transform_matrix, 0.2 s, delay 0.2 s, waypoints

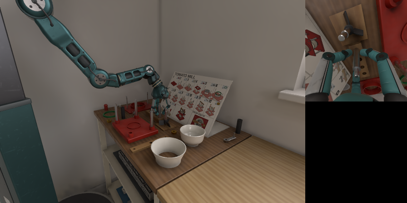R 470 -316 65, 0 0 -100, -18 98 0, 24, tips 0 -21 152, 18 10 153, -17 10 153. Base. Camera -310 -681 420, 84 44 -32, 46 -89 -1
matrix: -0.983 -0.181 0.002 0.470 -0.181 0.983 0.000 -0.316 -0.002 0.000 -1.000 0.065; gripper: 0.024; thumb: 0.000 -0.021 0.152; index: 0.018 0.010 0.153; middle: -0.017 0.010 0.153
base: 0.000 0.000 0.000

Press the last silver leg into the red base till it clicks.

matrix: -0.982 -0.190 0.003 0.470 -0.190 0.982 -0.001 -0.316 -0.002 -0.001 -1.000 0.065; gripper: 0.000; thumb: 0.000 -0.012 0.152; index: 0.010 0.005 0.152; middle: -0.008 0.005 0.152
